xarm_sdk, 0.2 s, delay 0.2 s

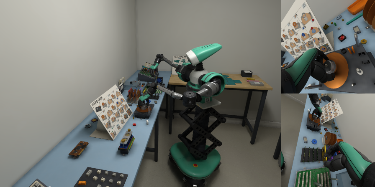R 330 -401 224, 0 0 -100, 87 50 0, 12, tips 15 33 124, 24 60 125, 6 61 125, -10 40 66, -21 40 59. L 577 -1 73, -1 1 -100, -98 18 1, 31, tips 16 -13 124, 15 -75 125, 6 -44 67, -10 -42 59, -22 -41 53. Base. Camera 968 1363 762, -24 -90 -37, -96 27 -2
right.set_servo_cartesian([330.2, -400.8, 224.1, -179.9, -0.1, 119.7])
right.set_gripper_position(107)
right.move_thumb(14.8, 33.3, 124.4)
right.move_index(23.8, 60.4, 125.3)
right.move_middle(6.3, 60.5, 124.9)
right.move_ring(-10.1, 40.3, 66.1)
right.move_little(-21.3, 39.5, 59.0)
left.set_servo_cartesian([576.8, -1.3, 73.1, 179.4, 0.6, -100.3])
left.set_gripper_position(277)
left.move_thumb(15.5, -12.9, 124.1)
left.move_index(15.0, -74.6, 125.2)
left.move_middle(6.2, -43.8, 66.8)
left.move_ring(-10.3, -41.9, 59.1)
left.move_little(-21.7, -40.7, 53.5)
base.move(0.0, 0.0, 0.0)

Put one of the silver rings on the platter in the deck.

right.set_servo_cartesian([330.2, -400.7, 224.1, -179.9, -0.1, 119.7])
right.set_gripper_position(105)
right.move_thumb(14.7, 33.3, 124.4)
right.move_index(23.9, 60.7, 125.5)
right.move_middle(6.2, 61.3, 125.0)
right.move_ring(-10.2, 40.3, 66.2)
right.move_little(-21.0, 39.5, 59.1)
left.set_servo_cartesian([577.6, -1.0, 70.4, 179.4, 0.6, -100.3])
left.set_gripper_position(146)
left.move_thumb(15.9, -19.8, 123.5)
left.move_index(15.6, -68.9, 124.5)
left.move_middle(6.2, -43.8, 66.7)
left.move_ring(-10.6, -42.1, 59.0)
left.move_little(-21.2, -40.7, 53.3)
